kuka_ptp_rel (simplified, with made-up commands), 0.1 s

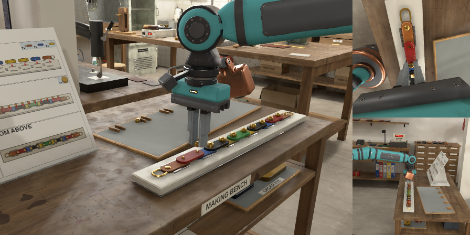R joints -6 8 92 0 79 108, 740 67 60, 0 0 -100, 97 -22 0, 14. Camera 512 704 333, 38 -87 -32, -91 -41 2

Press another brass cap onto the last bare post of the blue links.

PTP_REL {A1 -0.03, A2 0.00, A3 0.23, A4 0.00, A5 -0.24, A6 0.03}
GRIP(0.0)
